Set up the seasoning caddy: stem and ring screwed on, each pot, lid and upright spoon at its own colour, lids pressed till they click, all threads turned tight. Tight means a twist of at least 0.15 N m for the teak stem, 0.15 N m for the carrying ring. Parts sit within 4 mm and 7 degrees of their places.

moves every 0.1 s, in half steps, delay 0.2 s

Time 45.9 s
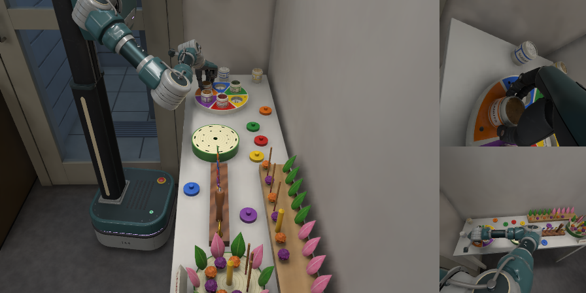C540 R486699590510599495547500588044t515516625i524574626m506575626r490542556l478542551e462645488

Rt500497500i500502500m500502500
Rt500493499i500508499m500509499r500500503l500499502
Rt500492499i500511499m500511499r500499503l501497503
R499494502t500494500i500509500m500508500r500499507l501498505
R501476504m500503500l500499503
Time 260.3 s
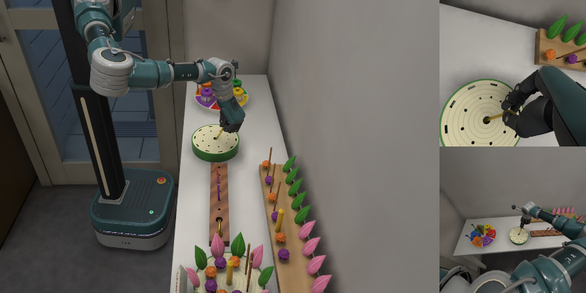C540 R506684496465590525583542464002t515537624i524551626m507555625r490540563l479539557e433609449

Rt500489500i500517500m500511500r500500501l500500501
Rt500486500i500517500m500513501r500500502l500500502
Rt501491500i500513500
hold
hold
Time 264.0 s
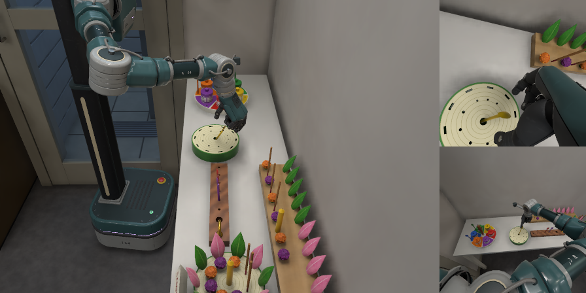C540 R507681494467590528583542464038t515510625i515583625m506543574r490540566l479539559e431609449

R495508505t500509500i500488500
R495506503t500509500i500490500
R495504503t500509500
R495504503t500502499i500496499
R495504503t500507498i500491498m500500498r500501498l500500499
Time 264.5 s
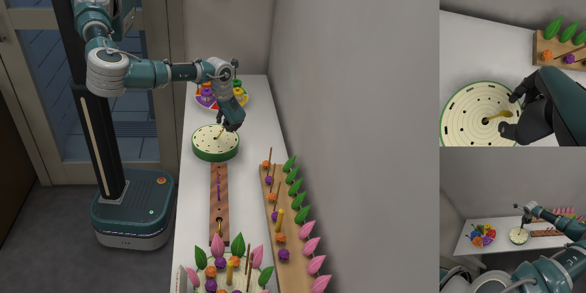C540 R506683494467590529583542464016t515524625i516567626m506543574r490540566l479539559e430609448

R495504503t500501500i500499500m501500500r500501500l500500501
R497502503t500506499i500496499m500500499r500500499l500500499
R497502503t501510498i501493498m500500497r500500497l500500498
Rt500499500i500501500m500500501r500500501l501500500
Rt500497501i499505501l500500501
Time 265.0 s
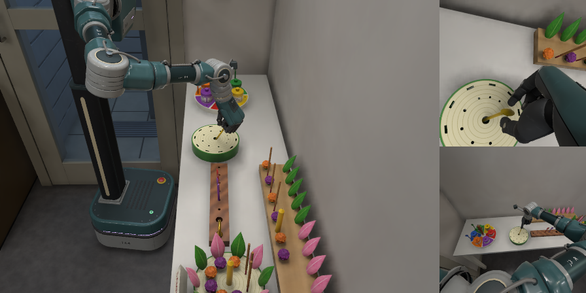C540 R505684494467590529583542464008t515530624i516562624m506543573r490540565l479539559e430610448

Rm500500502
Rm500500501
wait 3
Rt500505500i500497500
hold
Ri500497500
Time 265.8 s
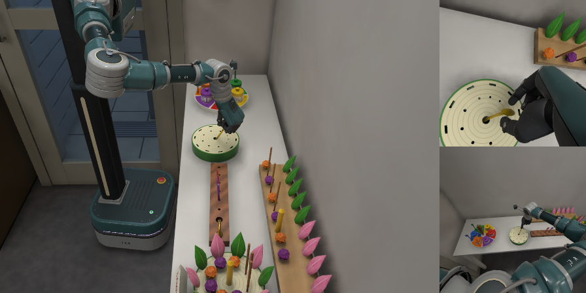C540 R505684495467590529583542464009t515530624i515564625m506543575r490540566l478539559e430610448

Rt499504500i500497500
R499500504t499504500i500497500
Rt500504500i501496500
Rt500504500i500496500
Rt500504500i500496500
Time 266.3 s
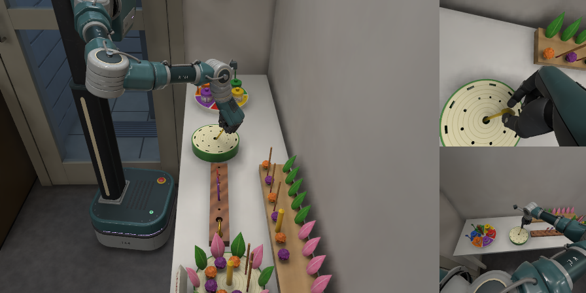C540 R505684495467590529583542464000t515537624i516559625m506543575r490540566l478539559e430610448

Rt500504500i500496500
Rt500500499i500498500
Rt501504498i501496498m500500499r500500499
Rt501508497i501492497m500500497r500500497l500500498
Rt502512496i502490496l501500497
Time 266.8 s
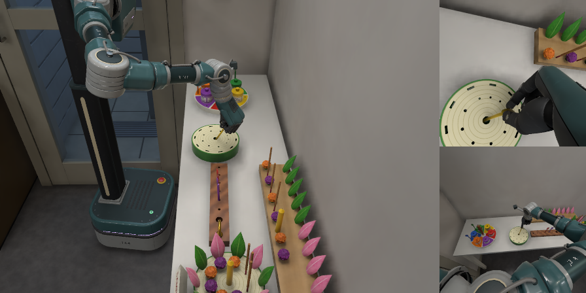C540 R505684495467590529583542464000t515538624i516556625m506543574r490540566l478539559e430610448

Rm500500497r500500497
Rt501510497m500500497r500500497l501501497
Rm500500497
Rm500500497r499500497l500500498
Rm500500497r499500497l500500498
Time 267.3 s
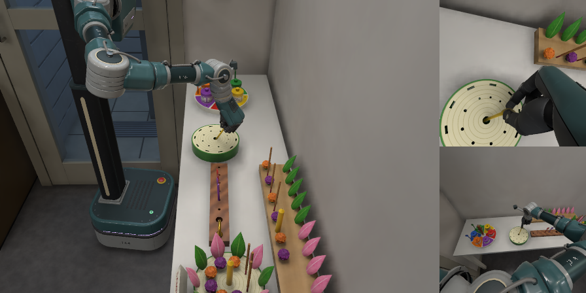C540 R505684495467590529583542464000t515540624i517555625m506543570r491540562l479540556e430610448

hold
Rm500500497r500501497l500501498
hold
Rm500500497l500501498
hold
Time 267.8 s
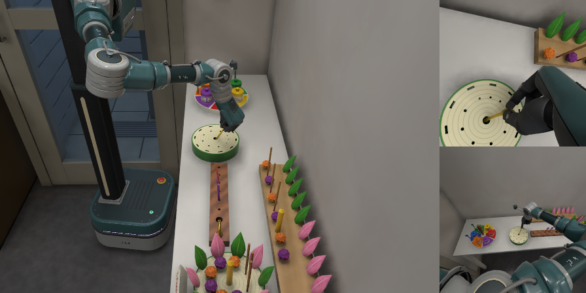C540 R505684495467590529583542464000t515540624i517555625m507544565r490541558l478541552e430610448

Rm500501498r500501499l500501499
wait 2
R500492500m500501500r500501499
R502486499
R505482495
R506478493
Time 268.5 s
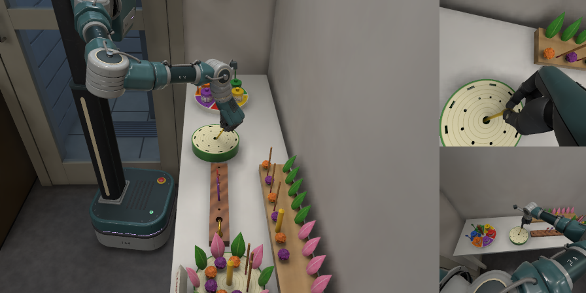C540 R506683494467590529583542464000t515540624i517555625m507545563r490542556l478542551e430609448

R507470491
R509466492
R508464494
R507466496e501484498
R503478497
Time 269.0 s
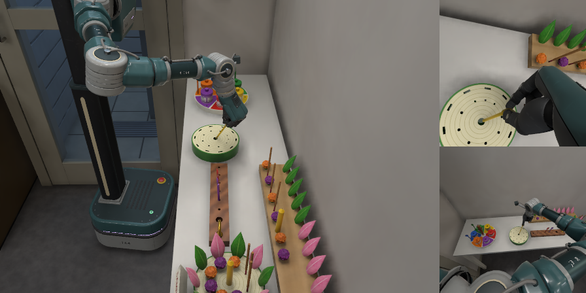C540 R508676492467590529583542464000t515540624i517555625m507545563r490543556l478542551e430608448

R500490500
hold
hold
R498480501
R499456504
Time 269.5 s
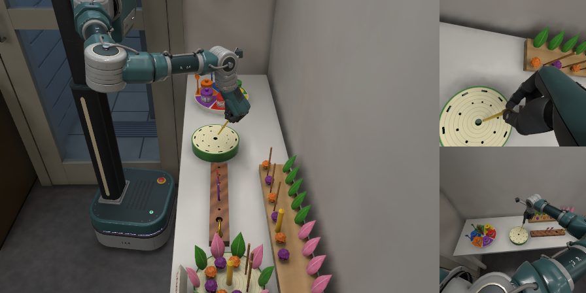C540 R509673491467590529583542464000t515540624i517555625m507545563r490543556l478542551e430606448

R501432511499498498500
R501424525497496495500
R509436557495492490500
R516458588493490490500t502510497
R522480606493490488500e561492526
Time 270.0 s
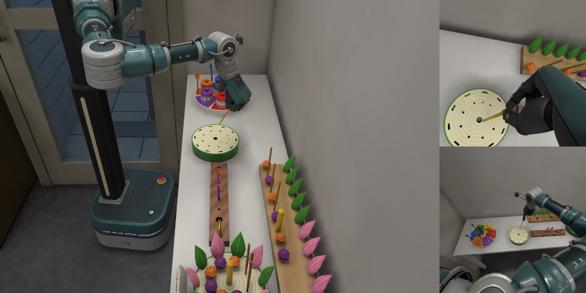C540 R509659495469591527585539465000t515540624i517555625m507545563r490543556l478542551e432602448

R522496610491490487500e566492531
R521504610491488487500
R521506610491488487500
R521506610494490486500
R521506608494490486500e573500558
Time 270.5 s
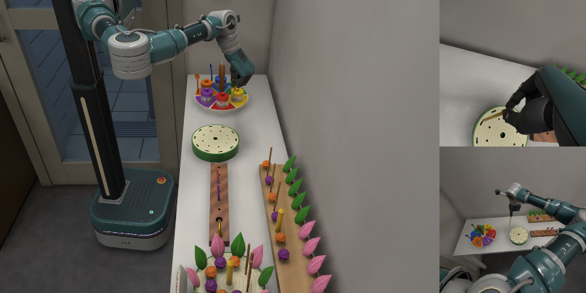C540 R515656519477596518592528471000t515540624i517555625m507545563r490543556l478542551e446601456

R521506608491490487500
R521504608491490487500
R519506609491490487500
R519506607492488485500e562502582
R521512608492488485500
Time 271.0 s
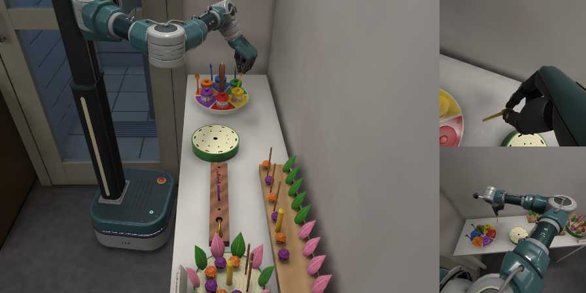C540 R522658550488599508597513479000t515540624i517555625m507545563r490543556l478542551e470602477

R520520604492490485500
R516544590493490488500
R511564570493490488500e526532568
R504572537495492490500
R499564512
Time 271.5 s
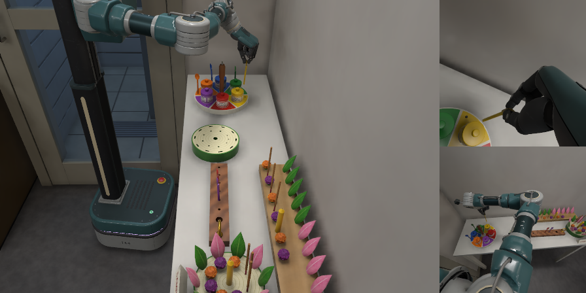C540 R527663574499600501599501488000t515540624i517555625m507545563r490543556l478542551e480605496

R496548501
R498528501
R499514502
hold
hold
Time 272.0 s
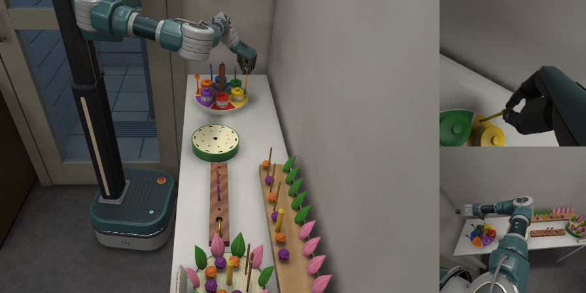C540 R527678579503600499600497491000t515540624i517555625m507545563r490543556l478542551e481613502

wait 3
R497502503
R497504503
R499506504
R499506502
R498506501
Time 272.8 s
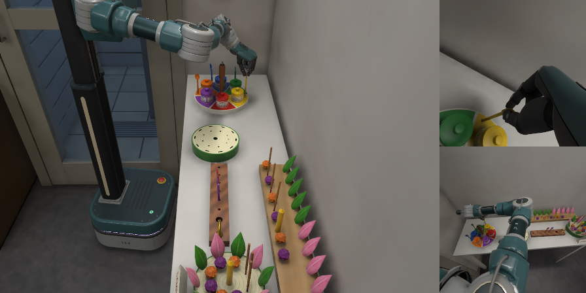C540 R527679579503600499600497491000t515540624i517555625m507545563r490543556l478542551e481614502

R498504501
R498504501
R498504501
R499506502
R501508504499500504500
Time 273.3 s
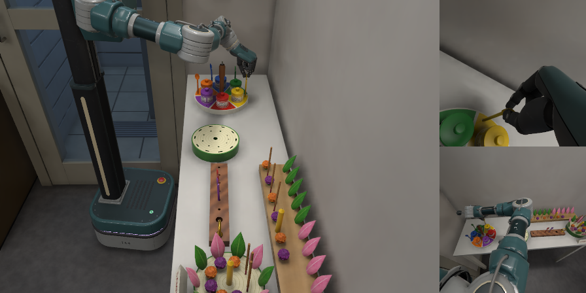C540 R527681579503600499600497491000t515540624i517555625m507545563r490543556l478542551e481615502

R501508504498500506500
R499508504
R499508502499500502500e501496502
R499510502
R499506504
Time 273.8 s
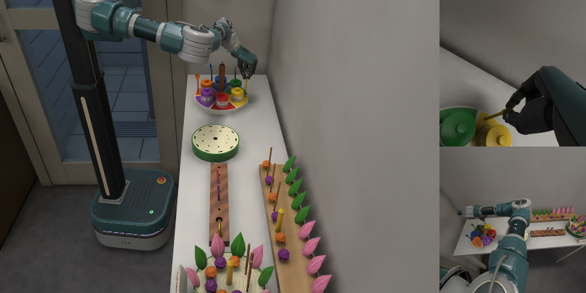C540 R528683579500600498600500491000t515540624i517555625m507545563r490543556l478542551e481615503

hold
R498500501500500500500
Rt503510496i501491497
hold
Rt501505498i500495498
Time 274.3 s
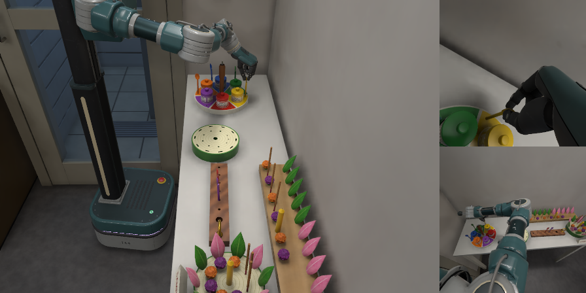C540 R528684579500600498600500491000t515540624i517555625m507545563r490543556l478542551e481615503

Rt499500500i500499500
Rt499499500i500501500
Rt500498500i500502500
Rt500498500i500502500
Rt500497500i500503500
Rt500491500i499509500m500498503r500500503l500499503
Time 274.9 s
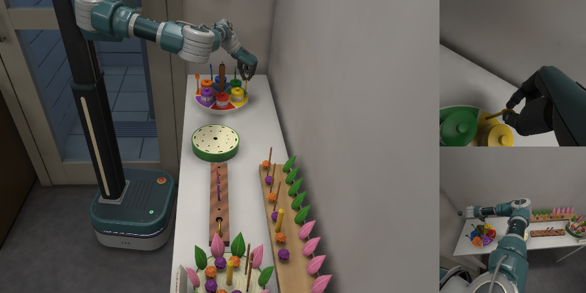C540 R528684579500600498600500491000t515538624i516557625m507545563r490543556l478542551e481615503

Rt500489500i499510500m500499504r500499504
Rt500491500m500499507r500498507l501498506
Rl500499503
Rm500500503r500500504l500500503
Rm500500502r500500502l500500502
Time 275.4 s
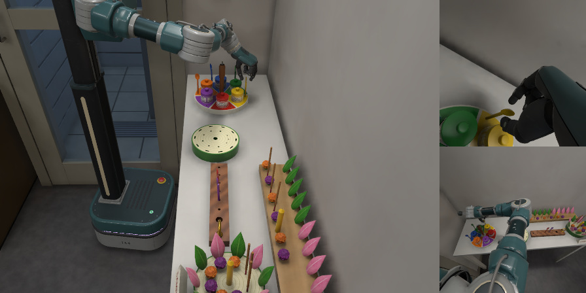C540 R528684579500600498600500491013t515527624i515567625m507544567r490541560l478540554e481615503

Rm500500502r500500502
hold
Rm499500502r500499502l501500501
Rm499500502
hold
R496498501l500499501
R491498502m500500501
R487498502
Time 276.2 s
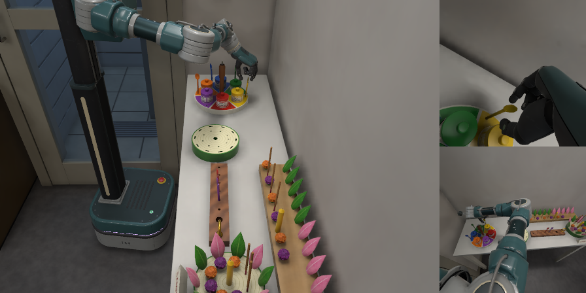C540 R528684579500600498600500491015t515526624i515569625m506543573r490540566l479540559e481615503

R486500504
R489500503
R489500503
R491500502
R493500502
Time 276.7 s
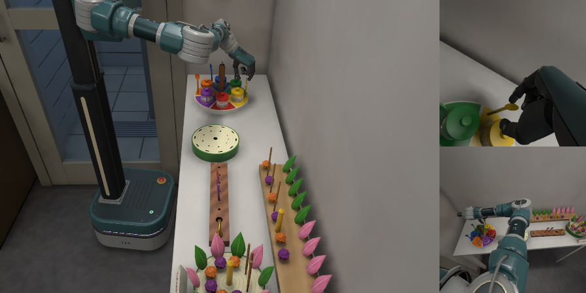C540 R525684579500600498600500491015t515526624i515569625m506543574r490540566l479539560e481616503

R495500503
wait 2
R498498501
R499498502
R506498500
R508500500
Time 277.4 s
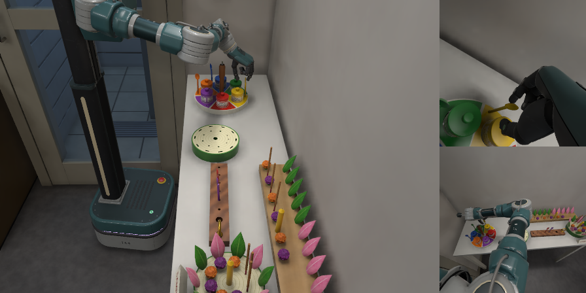C540 R524684579500600498600500491015t515526624i515569625m506543574r490540566l479539560e481616503

R506500502
hold
hold
hold
R501498498t500504500i500495500
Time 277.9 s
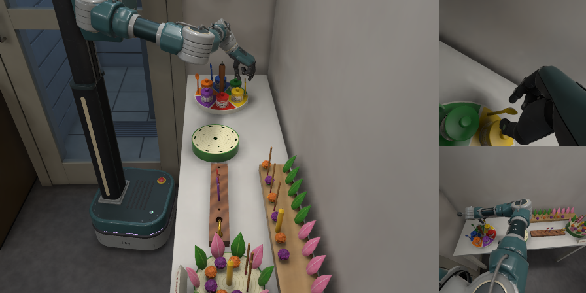C540 R526684579500600498600500491015t515526624i515569625m506543574r490540566l479539560e481616503

R502498494
Rt500504500i500495500
Rt500504500i500495500
Ri500495500
Rt500503500i500495500
Rt500503500i501495500
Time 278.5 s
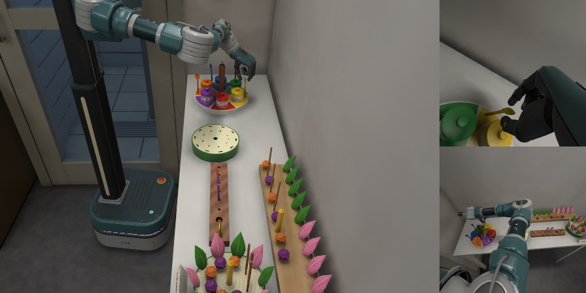C540 R526684578500600498600500491008t515530624i516563626m506543574r490540566l479539560e481616502

Rt500504500i501495500
Rt500504500i501494500
Rt500504500i500494500
Rt500504500
Rt500501500
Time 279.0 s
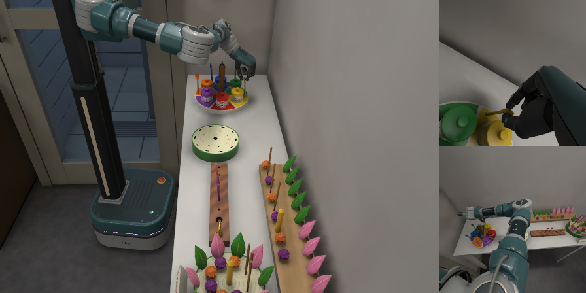C540 R526684578500600498600500491000t515536624i516555626m506543574r490540566l479539560e481616502

Rt500505498i501493497m500500499r500501499l500500499
Rt501509497i502489496m500500497r500500497l501500497
Rt501511496i502487495
R498500501m500500497r500500497l501501497
Rt501511496m500500497r500500497l501500497
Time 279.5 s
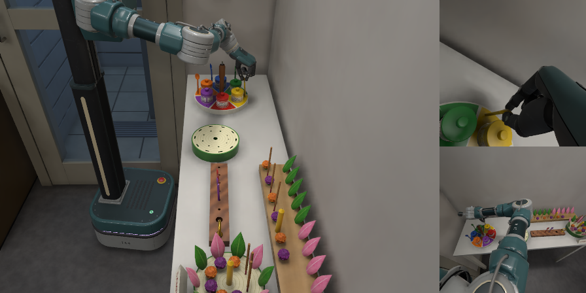C540 R526684578500600498600500491000t515537624i516553626m506543572r490540564l479539558e481616502

Rm500500497r500500497l500500498
Rm500500497r500500497l500500498
R501500502498500506500
R505500505495500509500m500500497r500500497l500501498
R506500508495500511500
